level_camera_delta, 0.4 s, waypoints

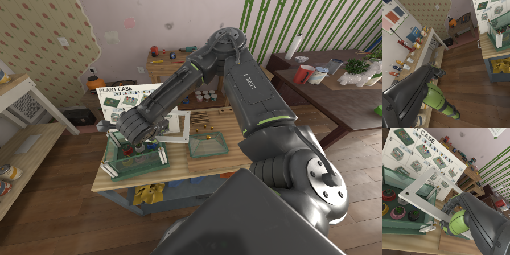R -137 406 317, 0 100 6, 5 -6 100, 19, tips 14 30 124, 24 63 125, 7 64 125, -10 43 56, -22 42 51. L -492 282 -143, 0 100 0, 63 0 -78, 96, tips 15 12 123, 21 -106 124, 4 -106 125, -13 -107 122, -28 -104 102. Base. Head -39 48. Camera 626, 0 74 67, 100 0 0

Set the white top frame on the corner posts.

R419514469501470500485t502521493i498489496m499488494r500499500l500500500 L500500500
